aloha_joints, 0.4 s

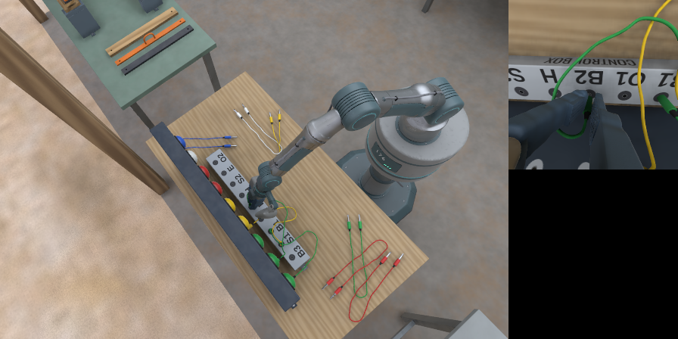R joints 16 54 85 12 19 -12, 725 -188 76, 38 -4 -93, 26 96 6, 11. Torso joints 232. Base. Camera 836 157 1382, -15 -33 -93, -78 61 -9
[0.288, 0.946, 1.485, 0.212, 0.333, -0.202, 0.12, 0.232, 0.000, 0.000, 0.000]

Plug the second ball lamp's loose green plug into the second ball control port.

[0.288, 0.981, 1.467, 0.218, 0.336, -0.207, 0.00, 0.232, 0.000, 0.000, 0.000]
